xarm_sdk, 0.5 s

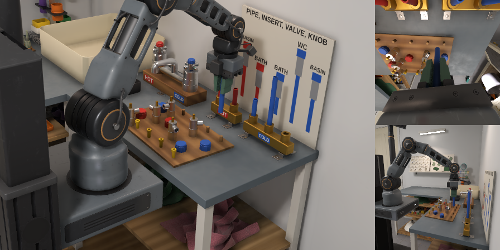R 529 87 937, 1 1 -100, 18 -98 -1, 14. Base. Camera -546 -1057 1667, 56 67 -48, 79 -62 5
arm.set_servo_cartesian([528.7, 87.4, 937.2, -179.3, -0.4, 10.5])
arm.set_gripper_position(124)
base.move(0.0, 0.0, 0.0)

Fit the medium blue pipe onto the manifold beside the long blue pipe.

arm.set_servo_cartesian([553.7, -56.7, 949.5, -179.7, -0.1, 4.1])
arm.set_gripper_position(0)
base.move(-0.1, 0.0, 0.0)
